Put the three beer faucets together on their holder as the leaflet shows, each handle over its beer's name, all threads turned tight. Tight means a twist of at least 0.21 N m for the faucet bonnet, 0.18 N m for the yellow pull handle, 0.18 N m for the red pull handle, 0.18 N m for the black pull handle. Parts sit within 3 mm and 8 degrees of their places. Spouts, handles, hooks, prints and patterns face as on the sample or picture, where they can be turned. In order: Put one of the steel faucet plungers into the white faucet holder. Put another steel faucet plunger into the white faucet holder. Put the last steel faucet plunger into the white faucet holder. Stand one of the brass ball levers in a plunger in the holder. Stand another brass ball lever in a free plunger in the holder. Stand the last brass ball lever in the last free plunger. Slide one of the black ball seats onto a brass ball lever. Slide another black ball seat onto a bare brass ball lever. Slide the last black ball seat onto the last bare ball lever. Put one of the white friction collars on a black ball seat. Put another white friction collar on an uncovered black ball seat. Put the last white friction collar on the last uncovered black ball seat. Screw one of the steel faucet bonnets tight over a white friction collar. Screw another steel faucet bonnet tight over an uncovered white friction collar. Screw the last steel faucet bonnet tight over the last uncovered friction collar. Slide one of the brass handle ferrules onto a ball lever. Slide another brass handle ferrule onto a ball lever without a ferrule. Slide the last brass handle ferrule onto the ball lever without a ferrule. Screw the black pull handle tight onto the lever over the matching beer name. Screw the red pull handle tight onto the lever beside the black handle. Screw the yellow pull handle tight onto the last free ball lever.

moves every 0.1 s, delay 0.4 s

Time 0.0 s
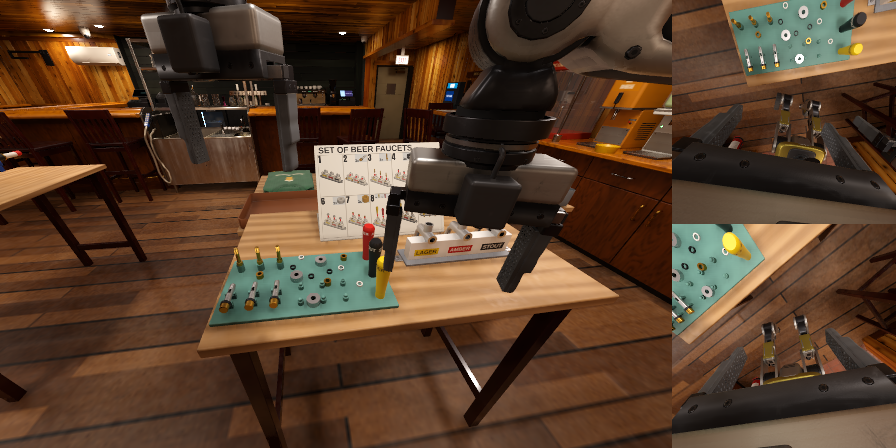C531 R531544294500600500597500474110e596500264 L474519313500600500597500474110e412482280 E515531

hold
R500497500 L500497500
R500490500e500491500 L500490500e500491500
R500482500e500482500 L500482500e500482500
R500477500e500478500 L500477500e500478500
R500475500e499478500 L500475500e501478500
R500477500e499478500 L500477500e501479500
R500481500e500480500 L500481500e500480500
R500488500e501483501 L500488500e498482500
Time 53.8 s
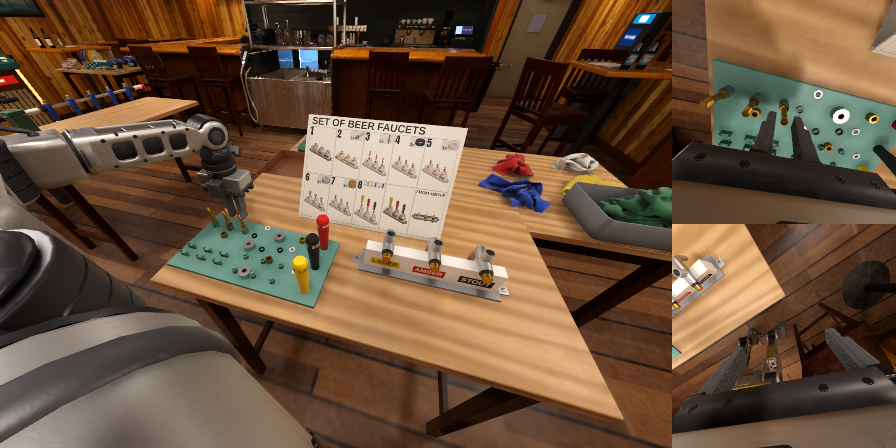C542 R606540256500600500582500443110e619512191 L436597363500600500596500472023e396532304 E534542

L500500500500500500477
hold
hold
hold
L500496500
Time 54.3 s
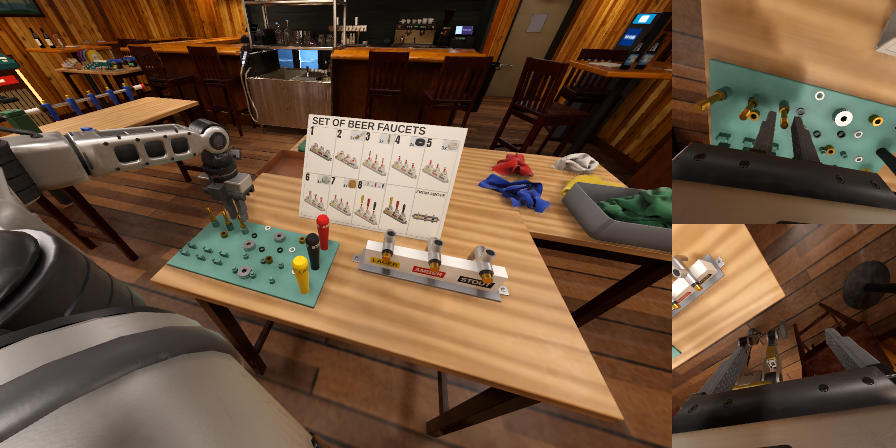C542 R606540256500600500582500443110e619512191 L436598363500600500596500472023e396532304 E534542

L500488500
L504481499
L510478497
L521476494
L534476491
L542476489500499500500
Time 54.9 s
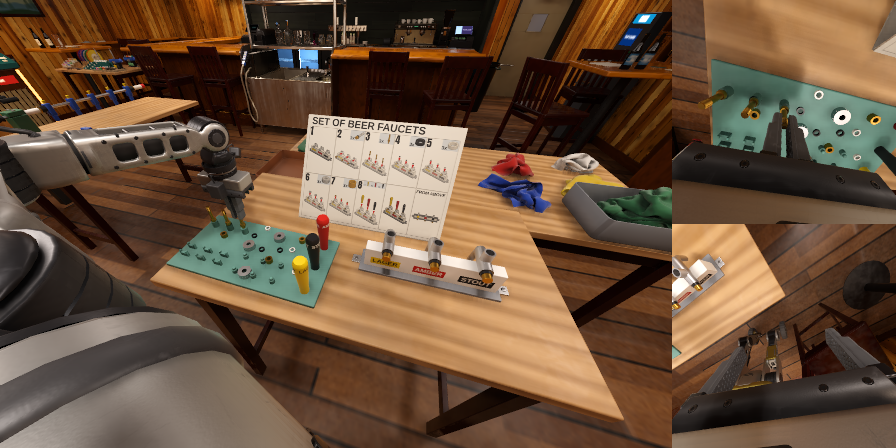C542 R606540256500600500582500443110e619512191 L436596363500600500596500472008e396532304 E534542

L544475488
L545476487
L545477487
L546478487e524489521
L547481487e528486522
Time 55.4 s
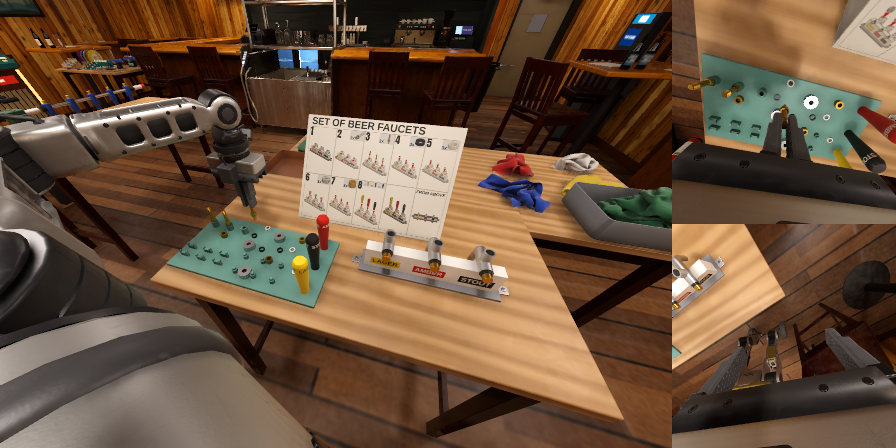C542 R606540256500600500582500443110e619512191 L452582359500600500596500473008e401530310 E534542

L548484487500499500500
L548486487
L549489486
L549492486
L550495486
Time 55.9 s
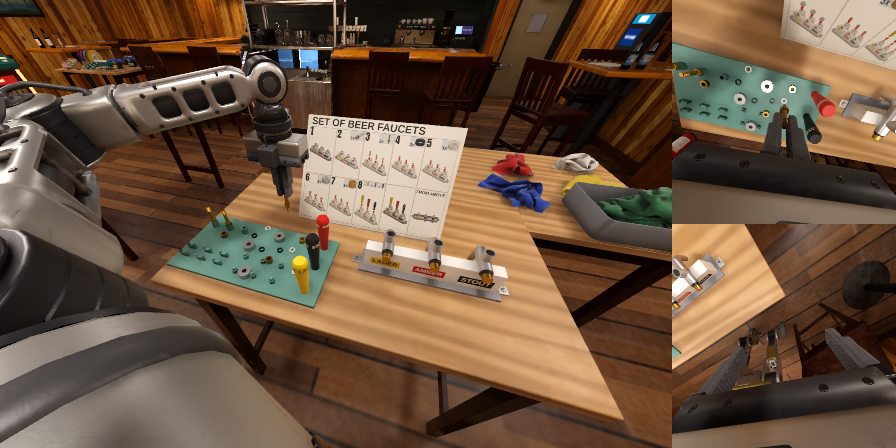C542 R606540256500600500582500443110e620512191 L475571352500600500596500473008e411525320 E534542

L550496486500499499500
L550498486e544491510
L550501486e545491507
L550502486
L551503486
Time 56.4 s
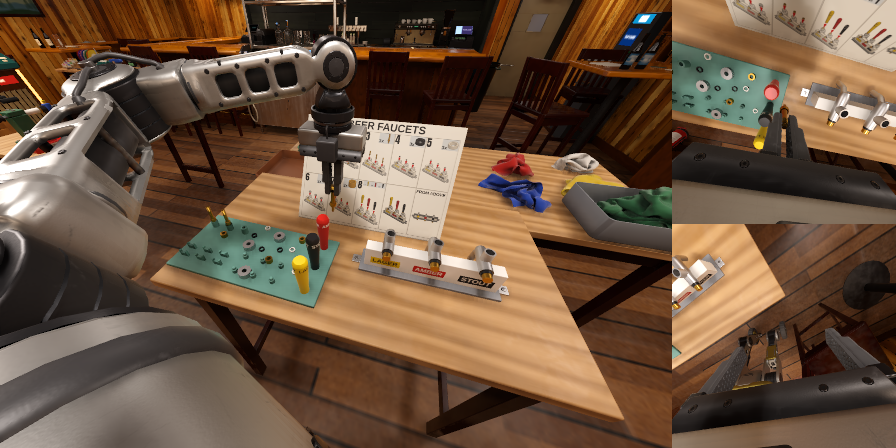C542 R606540256500600500582500443110e619512191 L502565345499600500597501474008e432520330 E534542

L550503486
L550503486500499500500
L550503486
L550503486e548497486
L550503486
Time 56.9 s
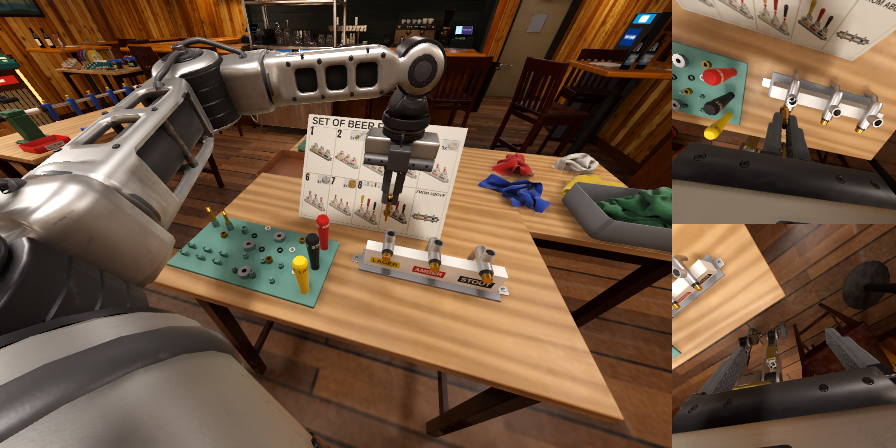C542 R606540256500600500582500443110e619512191 L530566337500600500597500475008e458517334 E534542

L550502486
L548503487501499499500
L545504488
L536504490
L522505494
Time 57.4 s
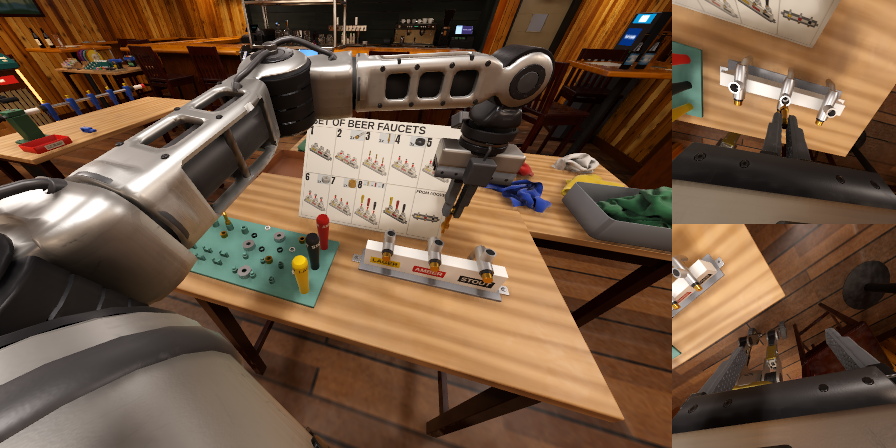C542 R606540256500600500582500443110e619512191 L561567328499600499597501476008e492517325 E534542

L510505498
L503504501
L501503501
hold
hold
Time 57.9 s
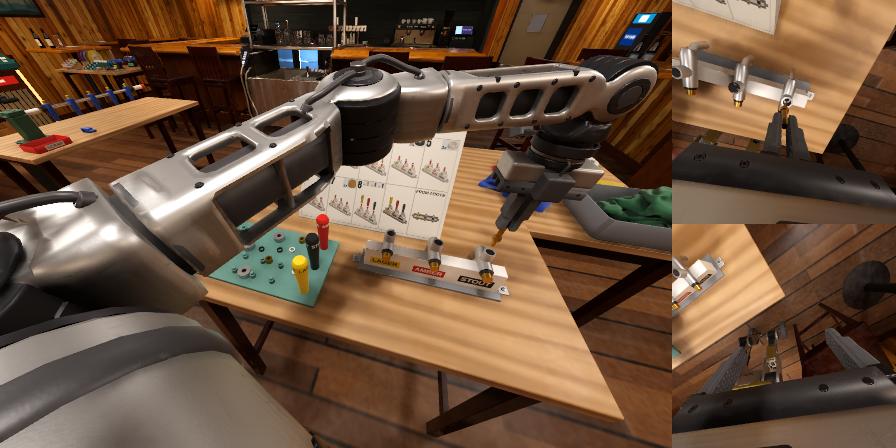C542 R606540256500600500582500443110e619512191 L579569323500600500597500477008e507520314 E534542

hold
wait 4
L499506500
L499512500
L499516500
L500517500
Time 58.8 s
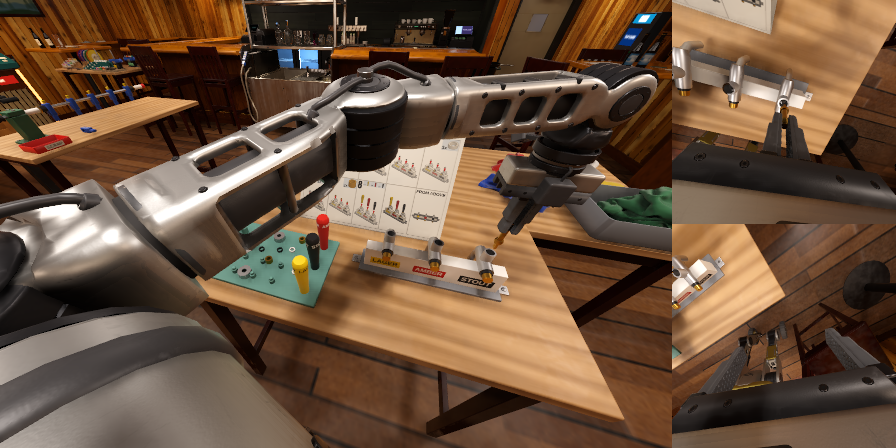C542 R606540256500600500582500443110e619512191 L580571323500600500597500477008e508521313 E534542

L500514500
L500511499
L500508500e500499500
L500507500
L500506500
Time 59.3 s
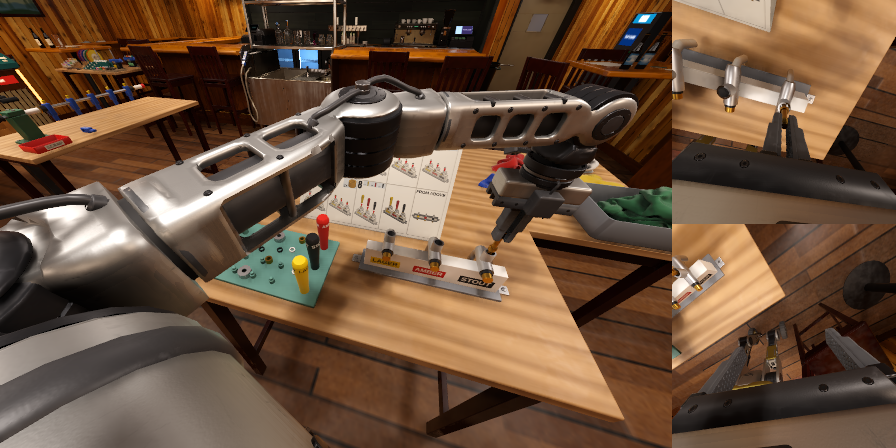C542 R606540256500600500582500443110e619512191 L579577323500600500597500477008e508524314 E534542

L500506500
L500503500
hold
hold
L500501500499500500512
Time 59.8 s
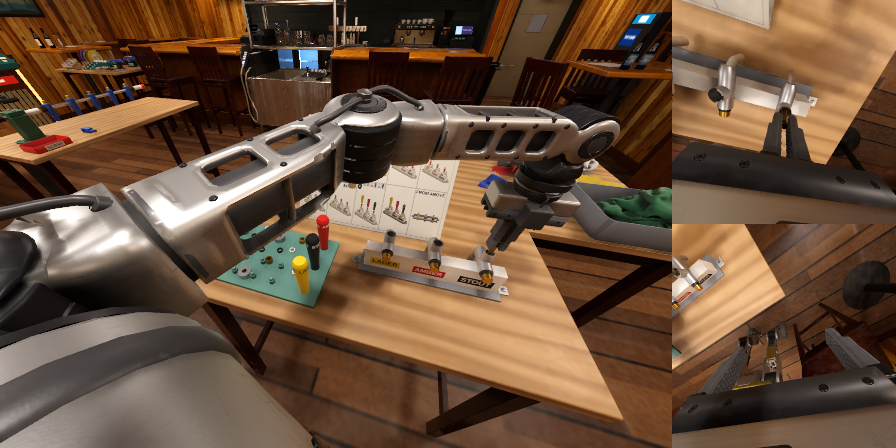C542 R606540256500600500582500443110e620512191 L579582322500600500597500477008e508526314 E534542

hold
hold
hold
L500495500
L500487500
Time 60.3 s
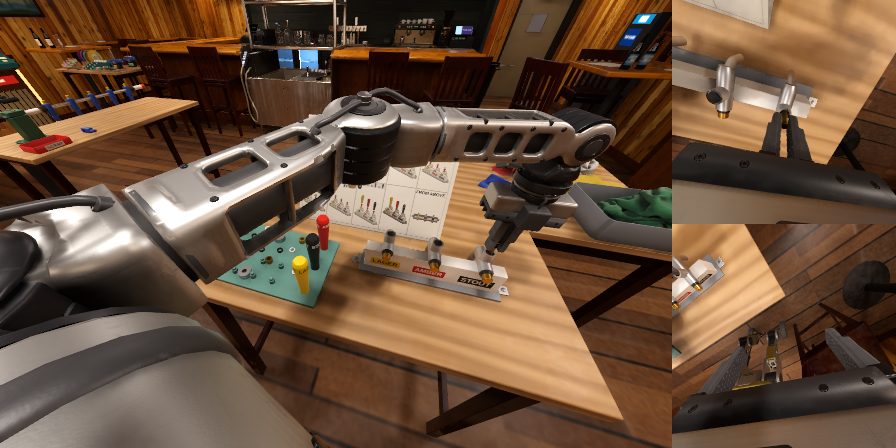C542 R606540256500600500582500443110e620512191 L579583323500600500597500477020e508526315 E534542

L498476501
L493464502
L481466505
L466478510
L455492513
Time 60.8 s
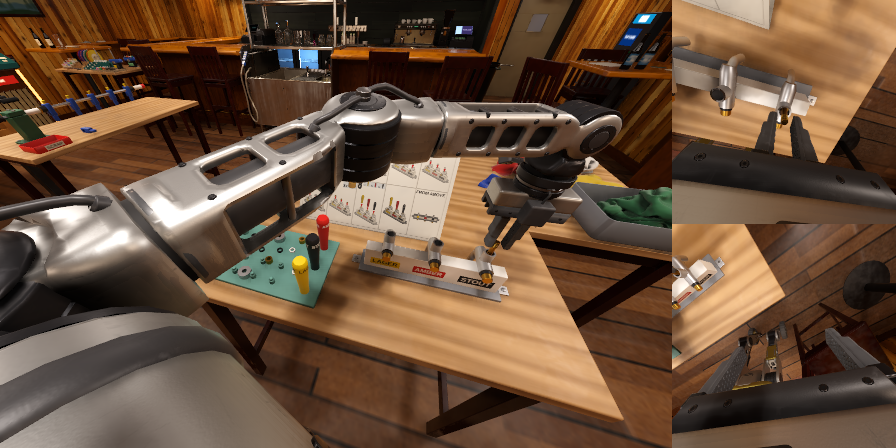C542 R606540256500600500582500443110e619512191 L579579322500600500597500477020e507525314 E534542

L451501514e452495527
L451505514500501501500
L450506514
L450507514
L450506514
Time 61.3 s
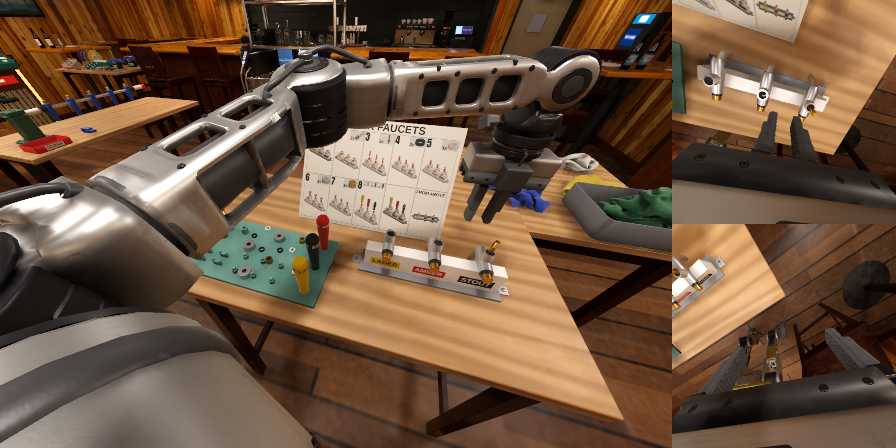C542 R606540256500600500582500443110e620512191 L560568328501600500597499477020e488517327 E534542

L451506514
L451506514500501500500e452503503
L451506514e451501499
L451505514
L451505514
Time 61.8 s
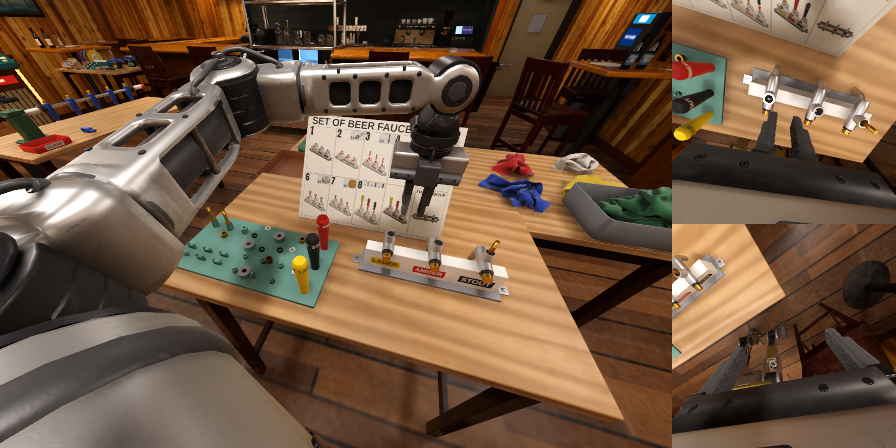C542 R606540256500600500582500443110e620512191 L536570335500600500597500476020e466519333 E534542

L451506514
L451506514499501501500
L451506514
L451506514
L451505514
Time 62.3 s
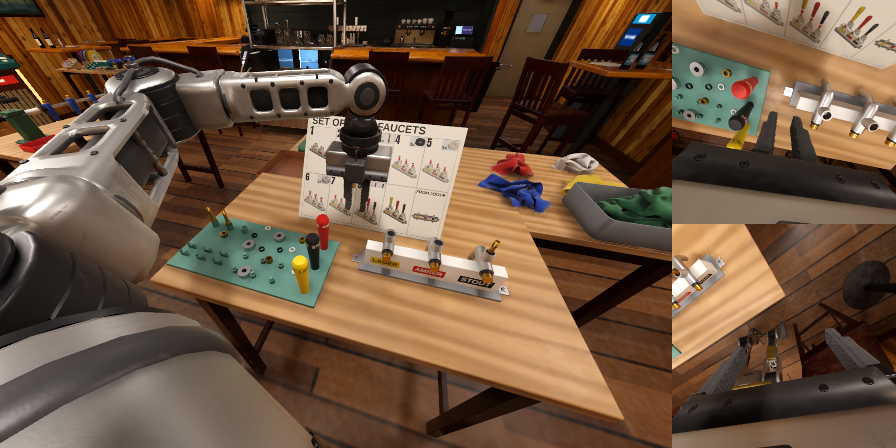C542 R606540256500600500582500443110e619512191 L509573343501600501597500475020e439521333 E534542

L451505514
L451506514500501500500
L451506514
L451505514
L451505514
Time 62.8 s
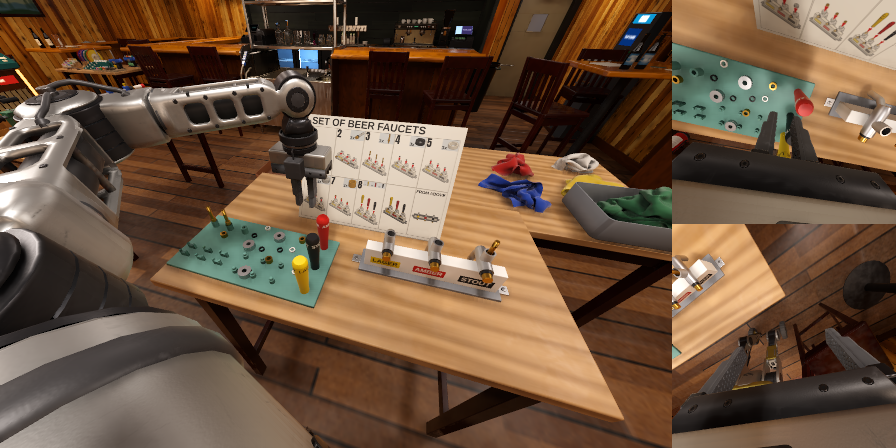C542 R606540256500600500582500443110e620512191 L481577351500600500597500474020e417526324 E534542

L450506514
L451506514
L451506515501501501500
L452508514
L453513513
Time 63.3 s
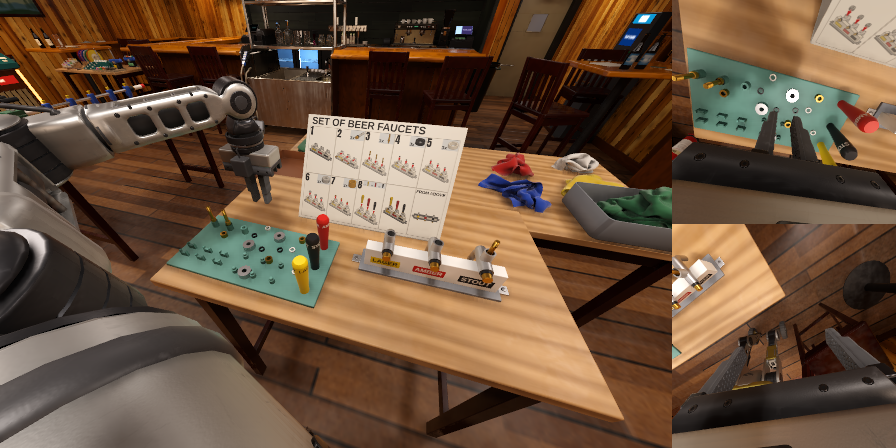C542 R606540256500600500582500443110e619512191 L454580358501600499596499473020e402530311 E534542

L463521510500500500500
L478532506
L491532503
L498523501
L501513500
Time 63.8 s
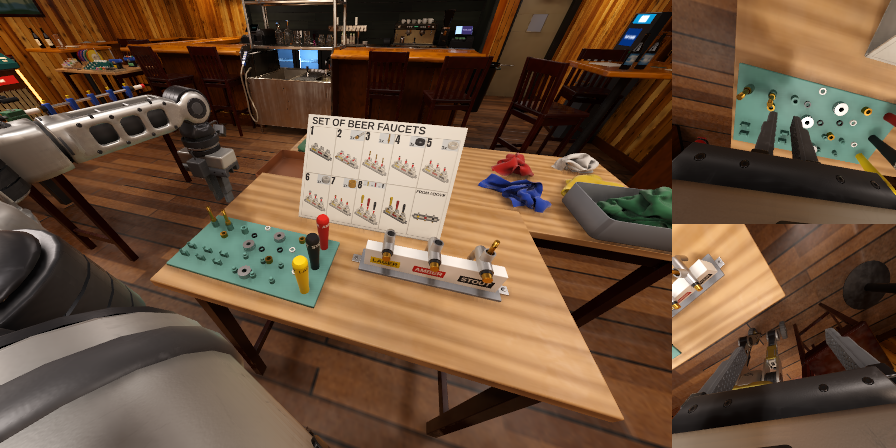C542 R606540256500600500582500443110e620512191 L428585366500600500596500473020e395531302 E534542

L501506500
L500502500
L500501500
L500501500
hold
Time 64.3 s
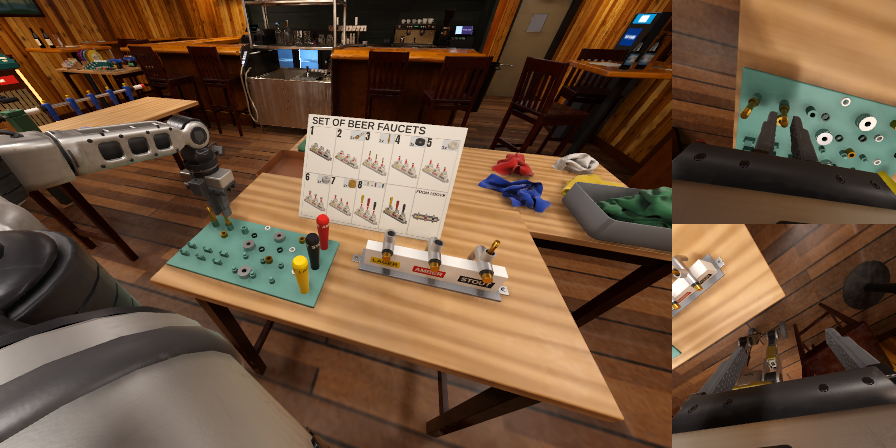C542 R606540256500600500582500443110e619512191 L424598367500600500596500472020e394532302 E534542

hold
L500500500500500500480
hold
hold
hold
L500499500
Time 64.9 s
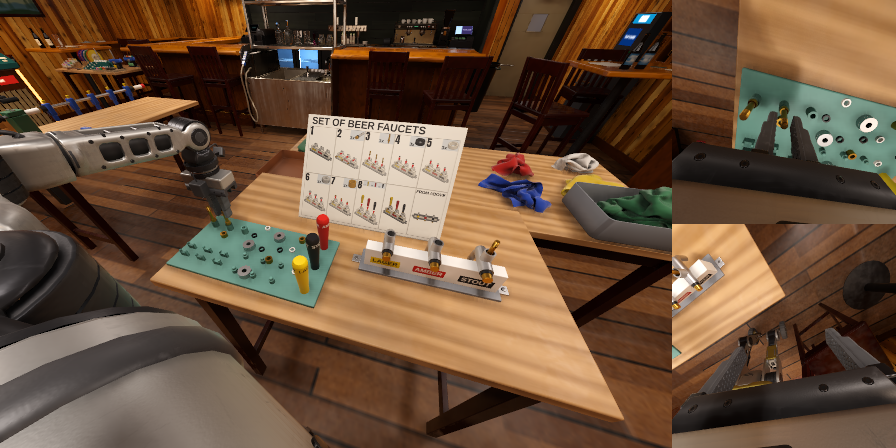C542 R606540256500600500582500443110e619512191 L424598367500600500596500472017e394532302 E534542

L500492500
L501484500
L507479498
L514477496
L526475493
L538474490
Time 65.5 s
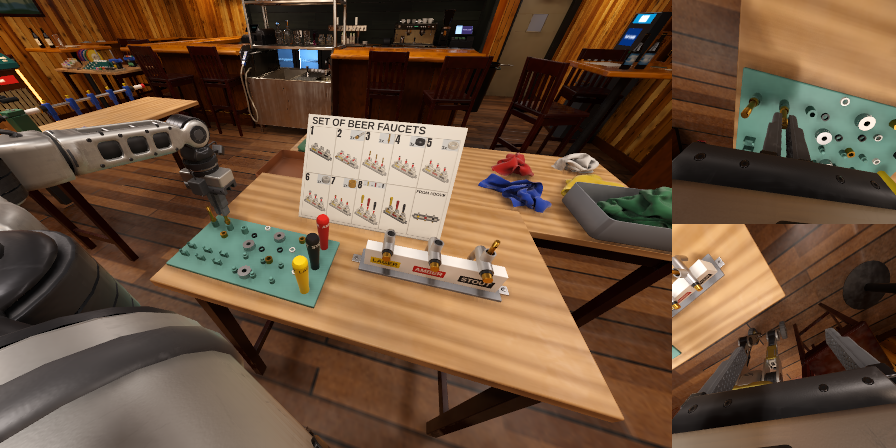C542 R606540256500600500582500443110e619512191 L424596367500600500596500472008e394531302 E534542

L543474488
L544474487499499500500
L544475487
L545477488
L546480487
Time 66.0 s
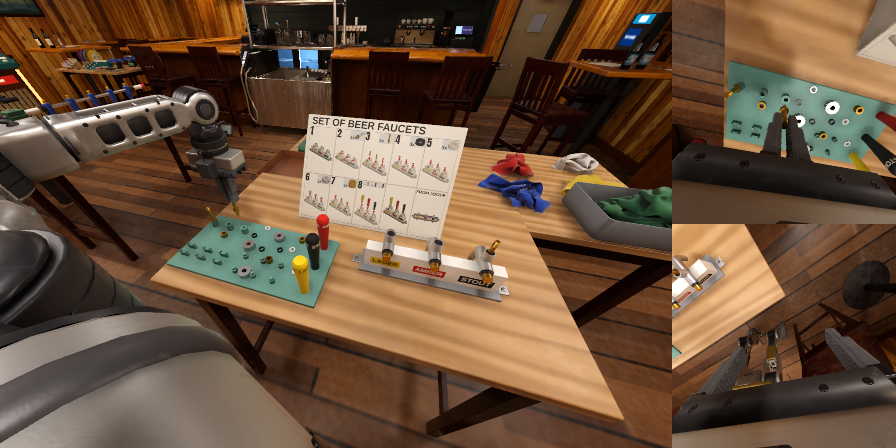C542 R606540256500600500582500443110e619512191 L437583363500600500596500472008e395531304 E534542

L548483487
L548486487500499500500e526493522
L549489486e528491522
L549492486e530492521
L550495486e535493521
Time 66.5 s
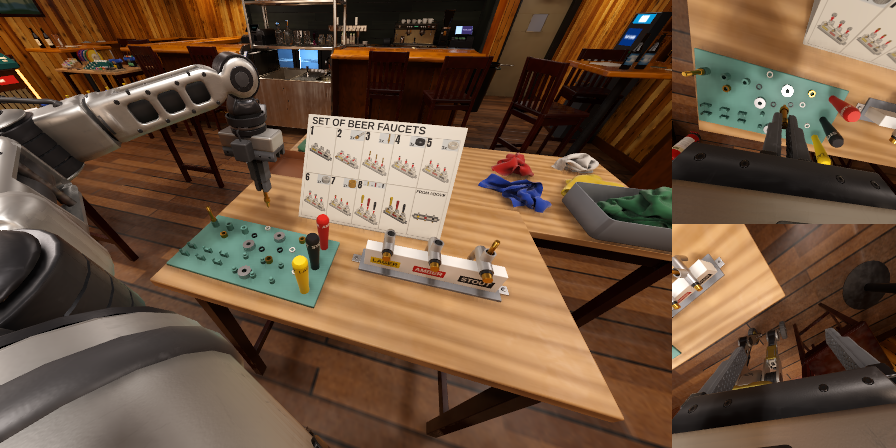C542 R606540256500600500582500443110e619512191 L462570356500600500596500473008e404529314 E534542

L550497486
L550499486500499499500
L550501486
L550502486
L550503486
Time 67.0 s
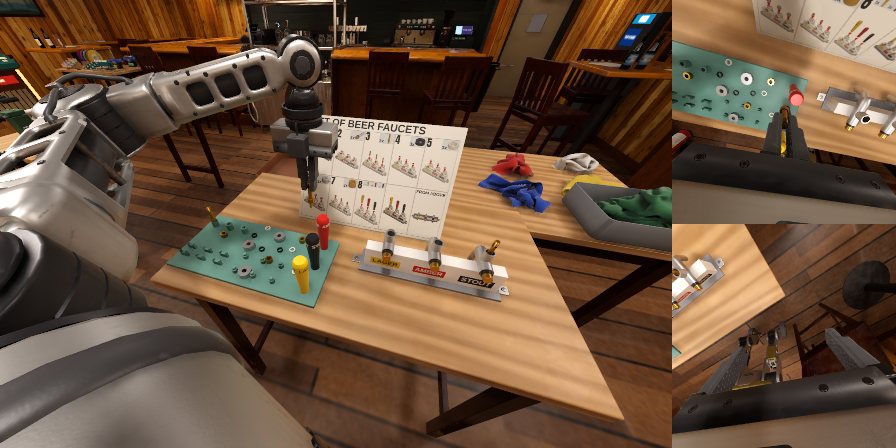C542 R606540256500600500582500443110e620512191 L490565348499600500597501474008e421525326 E534542

L550504486e545496507
L550503486500499500500e547495504
L550503486e547495500
L550504486
L549503486
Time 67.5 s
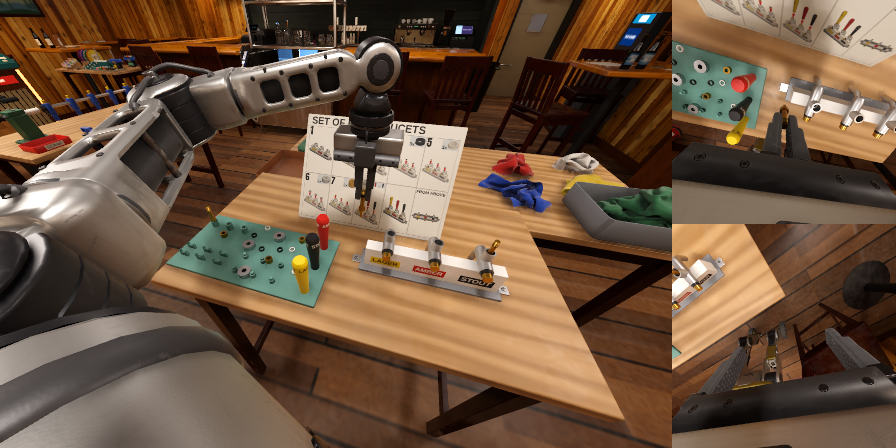C542 R606540256500600500582500443110e619512191 L517566340500600500597500475008e444524334 E534542

L547503487
L541504489501499499500
L528505492
L515506495
L506505499
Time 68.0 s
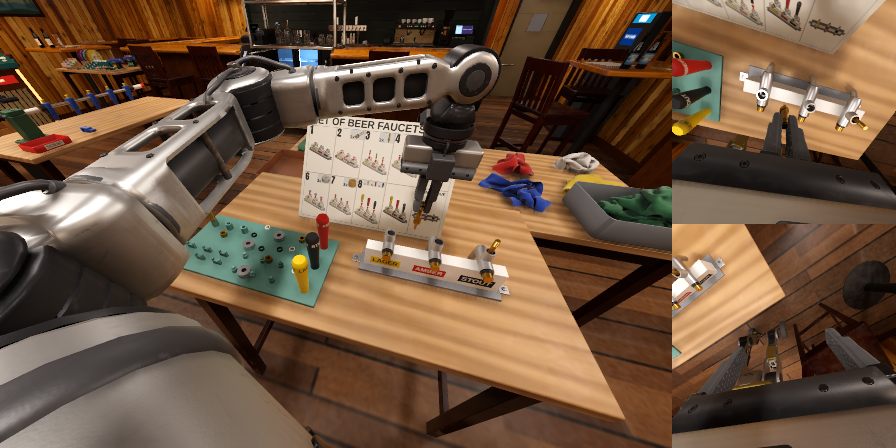C542 R606539256500600500582500443110e619512191 L545567333499600499597501476008e471522333 E534542

L501503500
L500502500
hold
hold
hold
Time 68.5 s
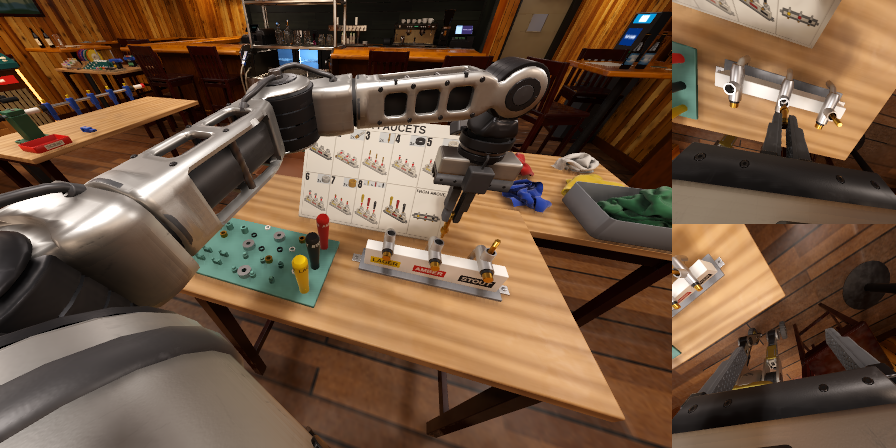C542 R606539256500600500582500443110e619512191 L556570330500600500597500477008e484523329 E534542

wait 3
L499506500
L499512500
L499516500
L500516500
L500514500
L500510500
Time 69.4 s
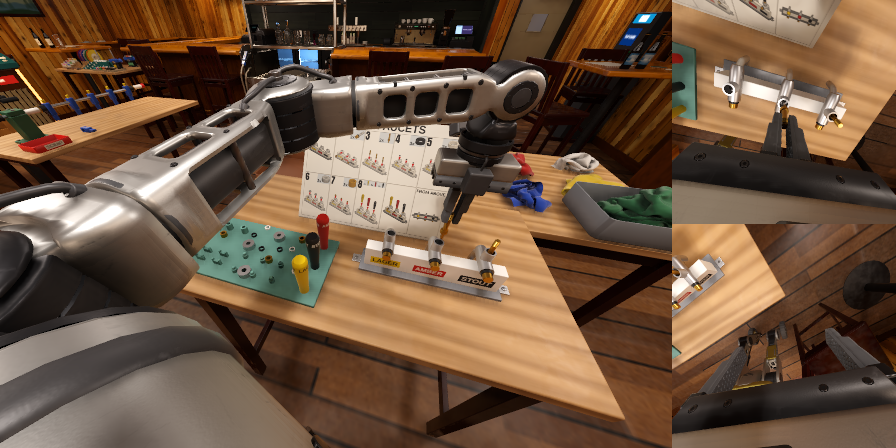C542 R606539256500600500582500443110e619512191 L555572330500600500597500477008e484524330 E534542

L500508500
L500507500
L500506500e501499500
L500506500
hold
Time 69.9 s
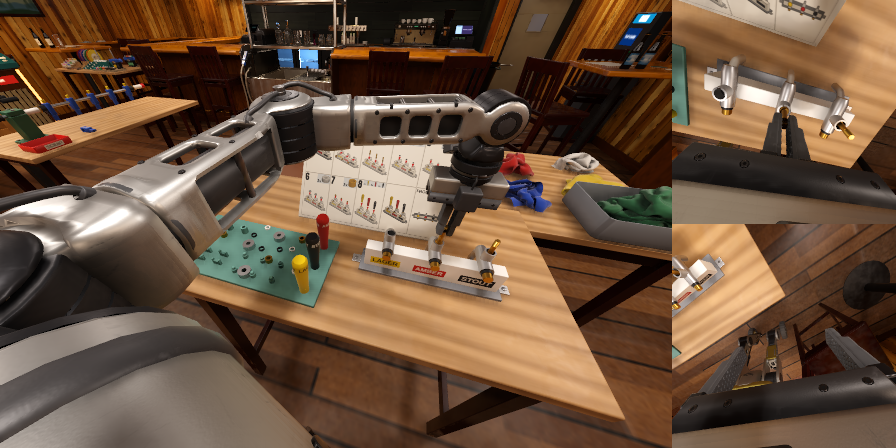C542 R606539256500600500582500443110e619512191 L555579329500600500597500477008e483528330 E534542

hold
hold
L500500500500500500512
hold
hold
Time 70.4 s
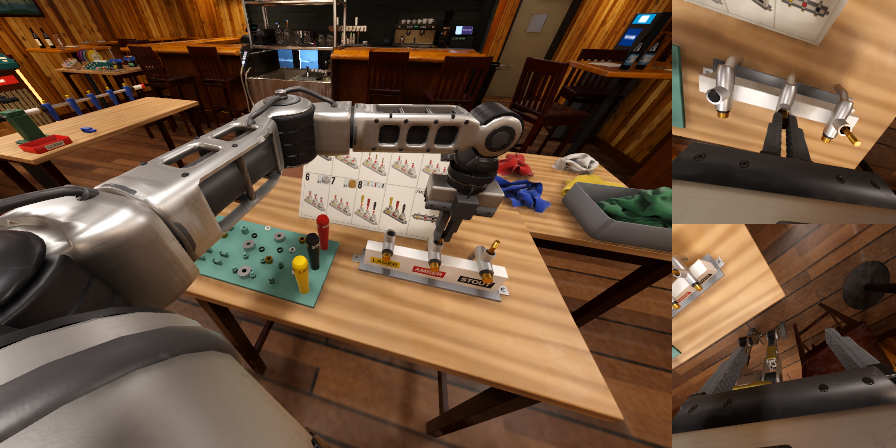C542 R606540256500600500582500443110e620512191 L555583329500600500597500477008e483529330 E534542

hold
L500496500
L500488500
L497476501
L493464502
L482464505
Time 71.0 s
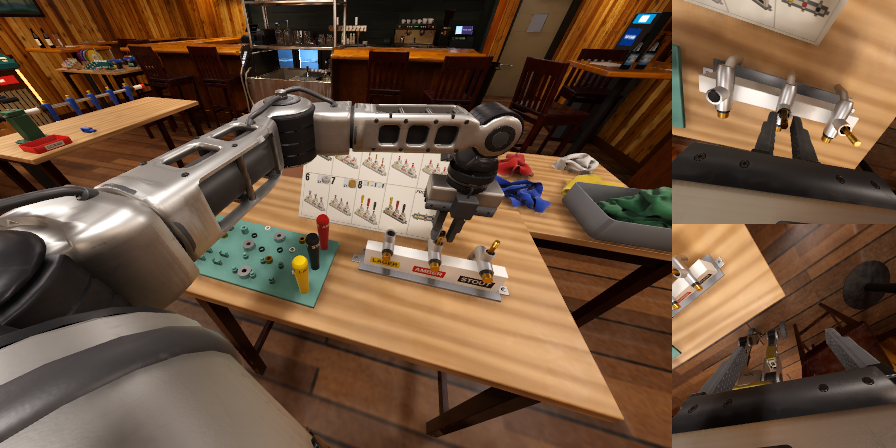C542 R606540256500600500582500443110e619512191 L555583329500600500597500477020e483529330 E534542

L467475509
L456487513e458495510
L451495514499501500500e453497508
L450500514
L450502514
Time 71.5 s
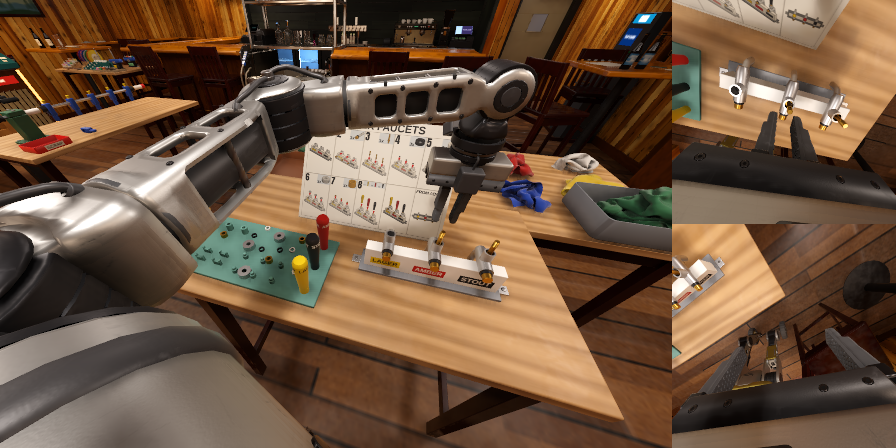C542 R606540256500600500582500443110e619512191 L551569331500600500597500477020e479523331 E534542

L451501514
L451501514500501501500
L450501514
L450501514
L450501515e457501486
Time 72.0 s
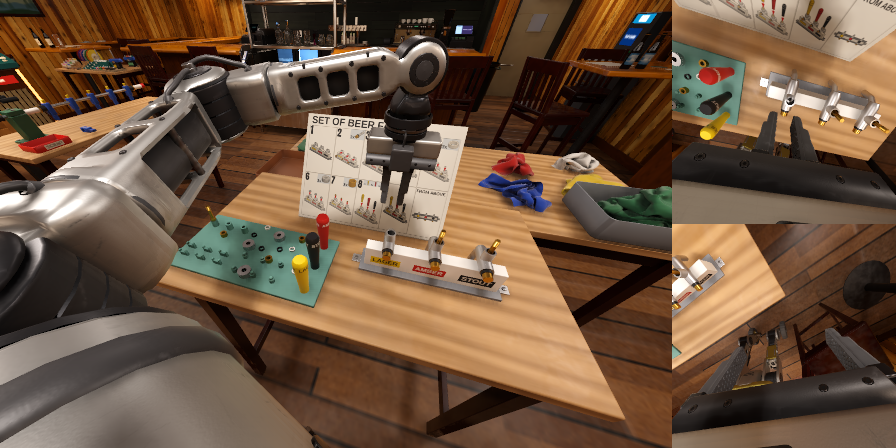C542 R606539256500600500582500443110e619512191 L523566339501600500597499476020e449523334 E534542

L451501515
L451502514500501500500
L450503514
L450504514
L451505514
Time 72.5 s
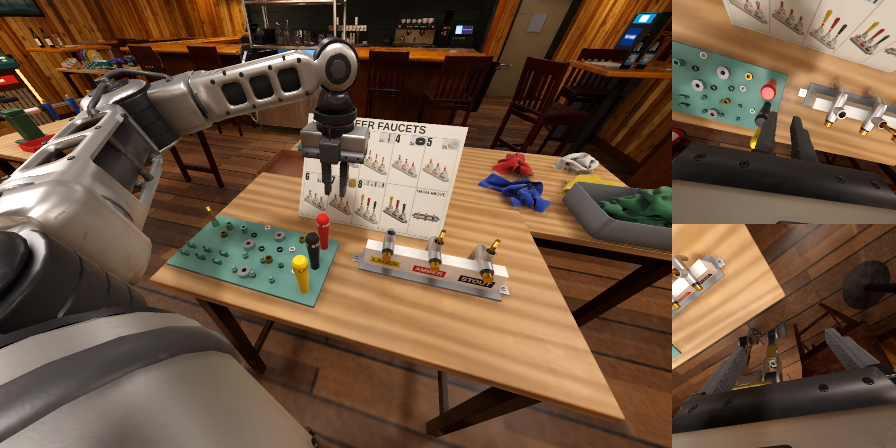C542 R606539256500600500582500443110e619512191 L498566346500600500597500475020e429525330 E534542

L451506514
L451507514500501501500
L451509514
L452510514
L452512514
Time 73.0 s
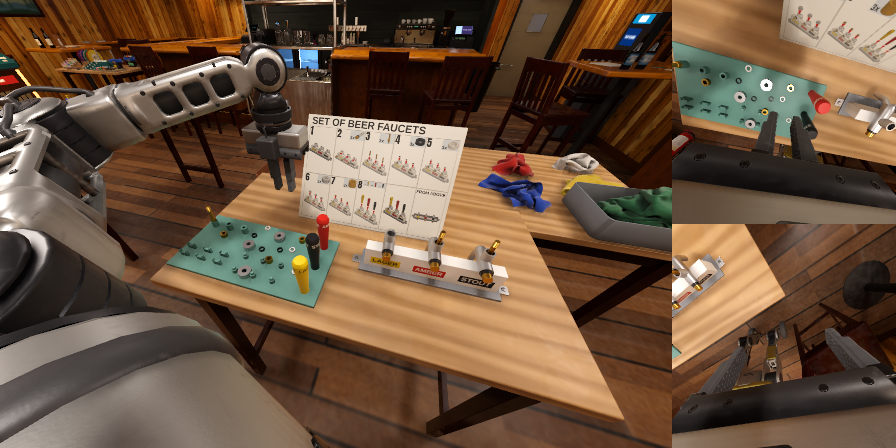C542 R606540256500600500582500443110e619512191 L468569355501600500597499474020e406529316 E534542

L452513514
L452514514
L452515514500501500500
L454518513
L457522513
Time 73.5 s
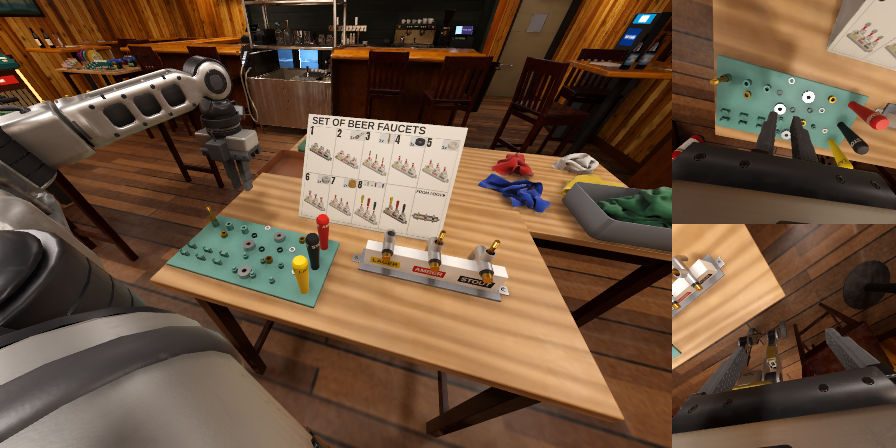C542 R606540256500600500582500443110e619512191 L443573362500600500596500473020e398530307 E534542

L465528510
L480535506
L492533502
L498523501
L500513500
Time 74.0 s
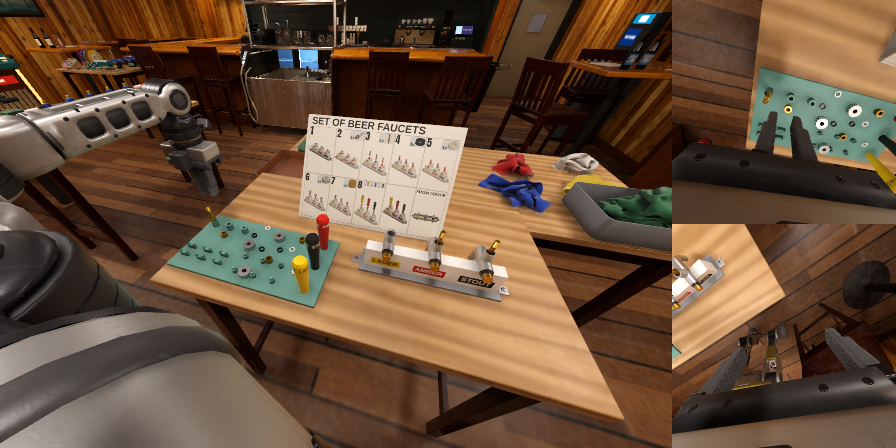C542 R606540256500600500582500443110e619512191 L418583369501600499596499472020e394530301 E534542

L500507500
L500503500
hold
L501500500
hold
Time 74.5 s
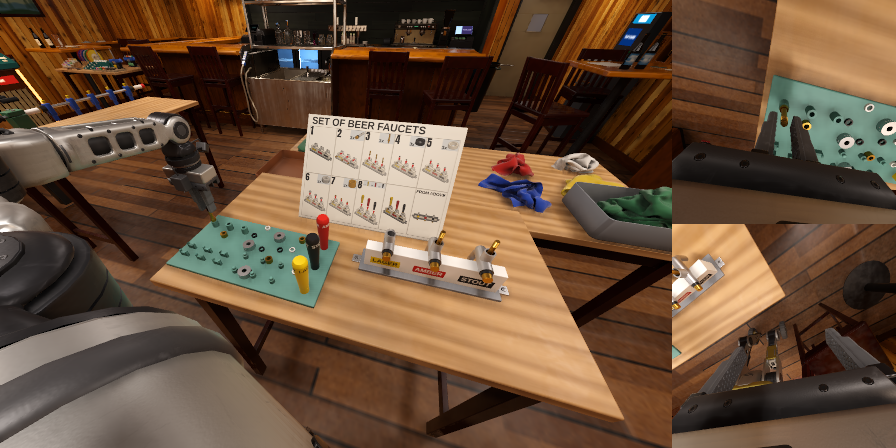C542 R606540256500600500582500443110e619512191 L412598371500600499596500472020e394531302 E534542

L500500500
hold
hold
L500500500500500500480
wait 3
L500496500
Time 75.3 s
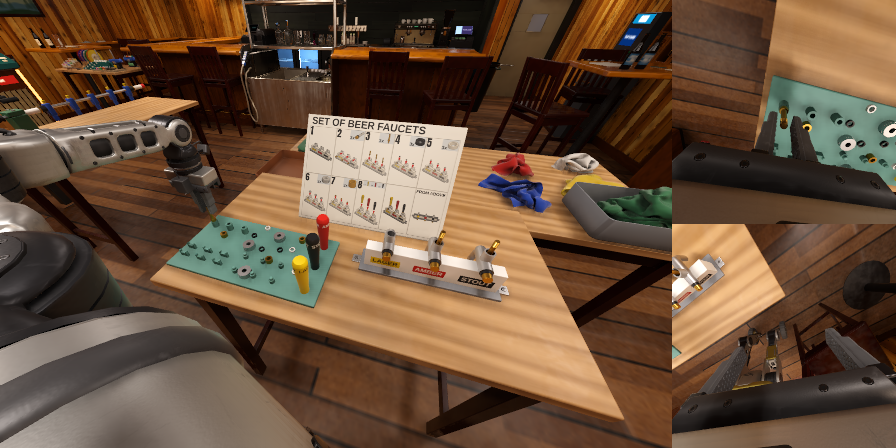C542 R606540256500600500582500443110e619512191 L412598371500600500596500472020e394531302 E534542

L500489500
L503483499
L510480496
L521481491
L534483486
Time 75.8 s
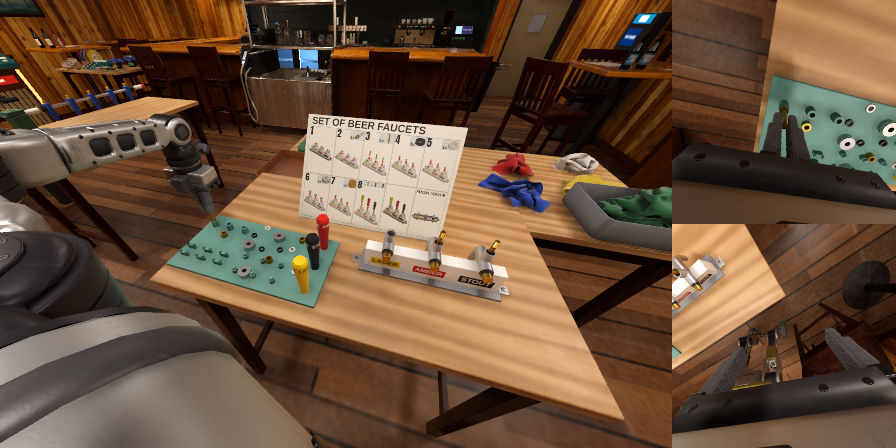C542 R606540256500600500582500443110e619512191 L412596371500600500596500472008e394531302 E534542

L542484482
L545485481500499500500
L546486481
L546486481
L546485480
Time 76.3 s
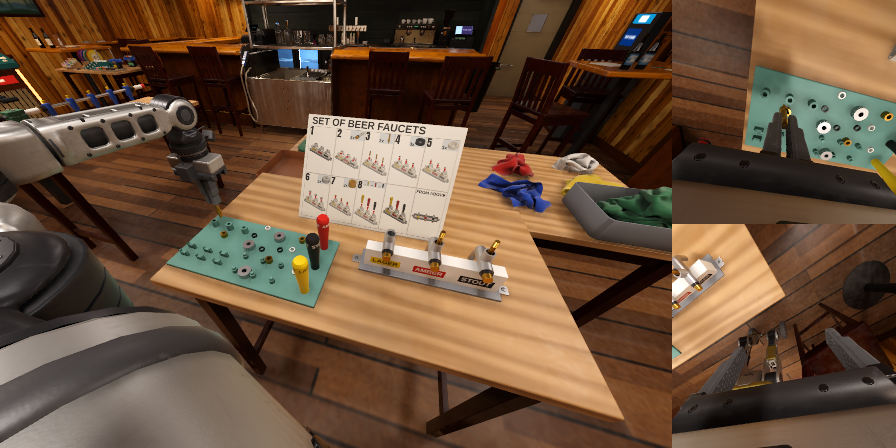C542 R606540256500600500582500443110e620512191 L423587366500600500596500472008e393530300 E534542

L546485480
L545486481
L545486482500499499500
L546486482
Re500500500 L547487483499499500500e526497525
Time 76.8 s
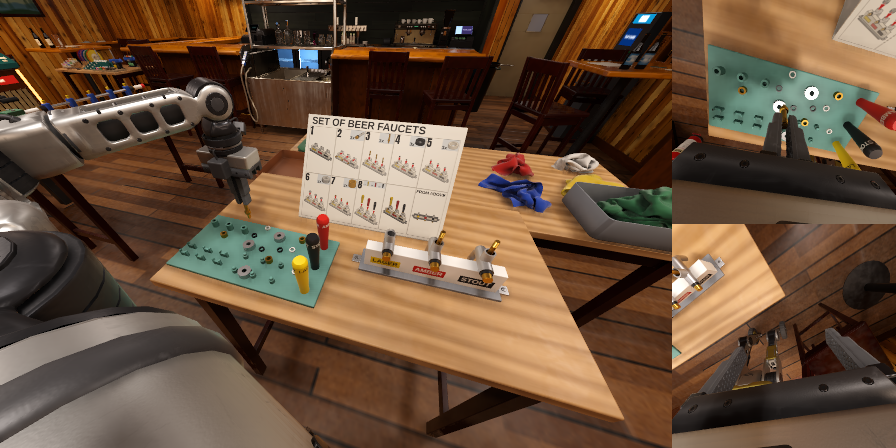C542 R606540256500600500582500443110e619512191 L449579355500600500596500473008e396530305 E534542

L548489484
L548490485
L548492486
L549493488500499499500
L550495491
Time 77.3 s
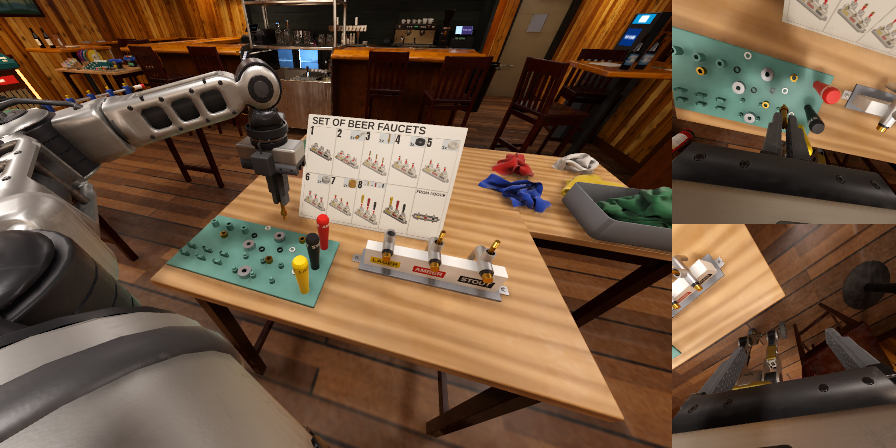C542 R606540256500600500582500443110e620512191 L474571345500600500597500475008e407530317 E534542

L551497493e547495518
L551500495e547493514
L551502496500499500500
L549503497
L545503498
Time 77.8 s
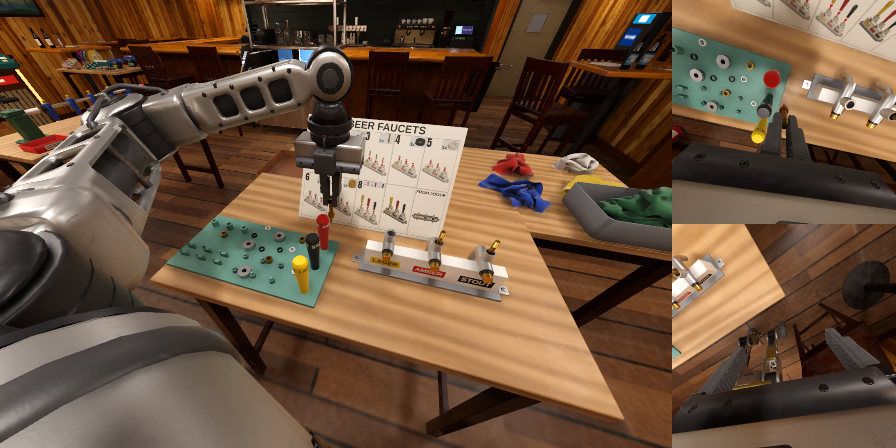C542 R606540256500600500582500443110e619512191 L501568339500600500597500476008e429529330 E534542

L534505499
L521505499
L510505500
L503504500
L500503500
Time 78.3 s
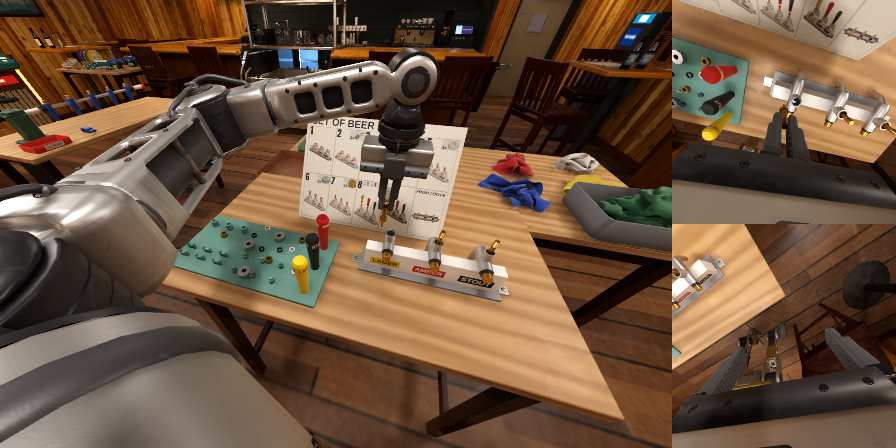C542 R606540256500600500582500443110e619512191 L527569337499600499597500476008e455527335 E534542

L499502500
hold
hold
hold
hold
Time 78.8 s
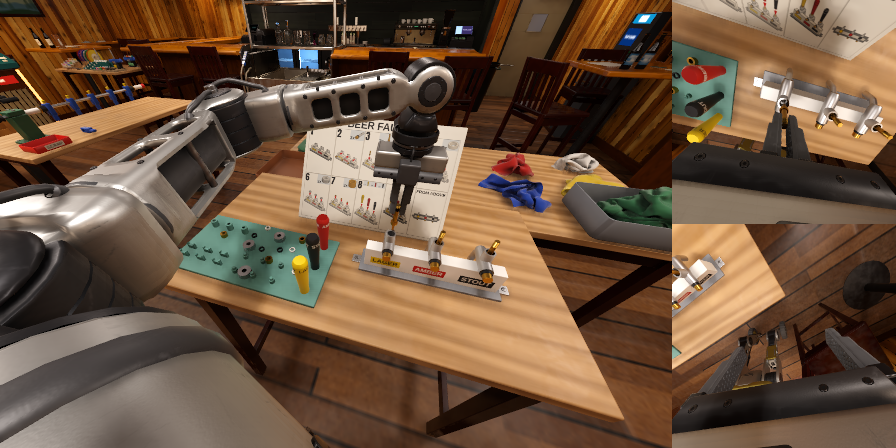C542 R606540256500600500582500443110e619512191 L532571336500600500597500476008e461528335 E534542

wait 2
L500505500
L500512500
L500516500
L500516500
L500514500
L500510500
L500508500
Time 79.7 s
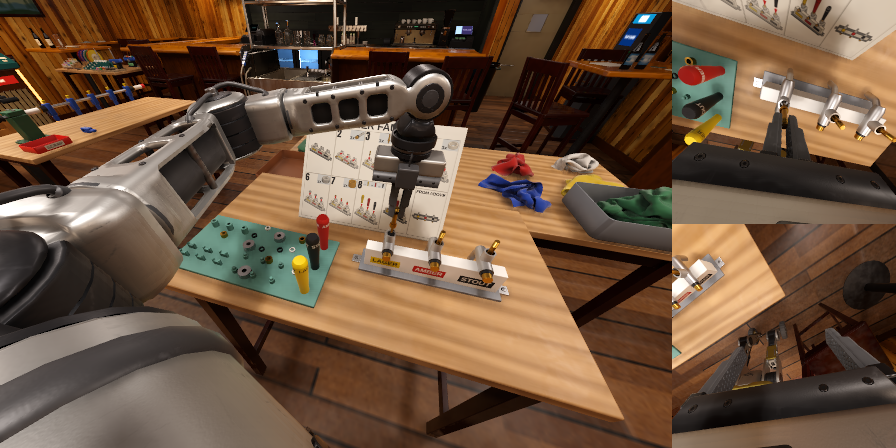C542 R606540256500600500582500443110e619512191 L531574336500600499597500476008e460529335 E534542

L500507500
L500506500
L500506500
hold
hold
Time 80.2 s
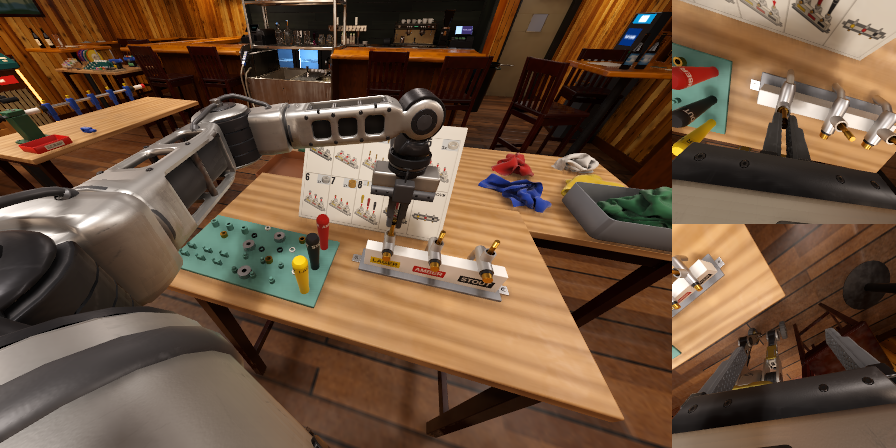C542 R606540256500600500582500443110e619512191 L531581336500600499597500477008e460533335 E534542

L500501500500500500512
hold
hold
hold
L500498500
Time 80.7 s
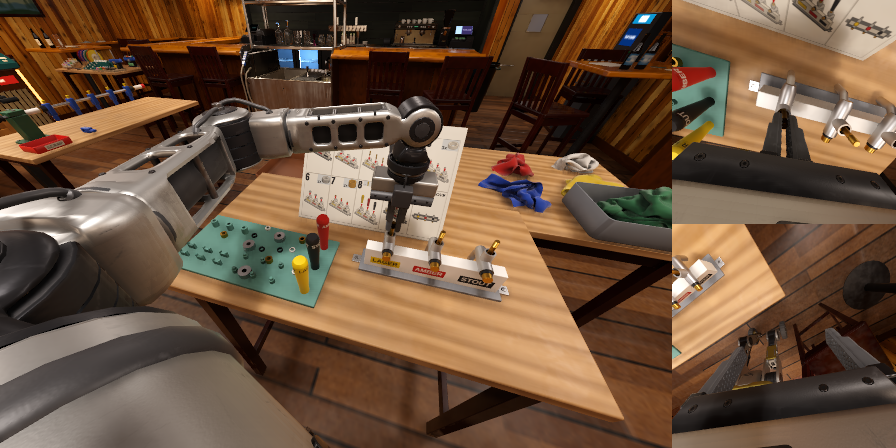C542 R606540256500600500582500443110e619512191 L532583337500600500597500476008e460534335 E534542

L500491500
L499482500
Re500500501 L496470500500498500500e497483500
L490462501501495500500
L477473503500489500500
